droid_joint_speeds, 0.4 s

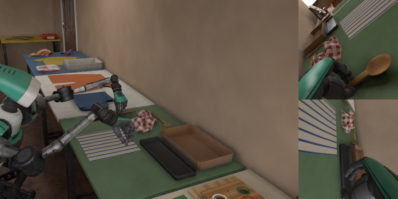R joints 113 39 -57 76 81 -74 -45, 742 -186 125, 47 -18 -87, 36 93 0, 28, tips 15 25 124, 24 69 125, 6 69 125, -10 40 66, -22 39 60. L joints 113 52 -65 45 107 -93 -69, 668 419 19, 0 0 -100, -42 91 0, 12, tips 15 -30 125, 24 -58 125, 6 -57 126, -10 -40 60, -21 -39 54. Torso joints 52. Base. Camera 766 -1425 768, 5 94 -33, 100 -4 3

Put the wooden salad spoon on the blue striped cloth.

[-0.01, 0.00, 0.00, -0.01, 0.00, 0.00, 0.00, 0.71, 0.000, 0.000, 0.000, 0.000, 0.000, 0.000, 0.000, 0.000, 0.000, 0.000, 0.000, 0.000, 0.000, 0.000, 0.000, 0.07, 0.24, 0.05, 0.83, -0.12, 0.25, 1.07, 1.00, 0.000, 0.000, 0.000, 0.000, 0.000, 0.000, 0.000, 0.000, 0.000, 0.000, -0.004, -0.007, -0.001, -0.002, -0.002, 0.002, 0.000, 0.000, 0.000]
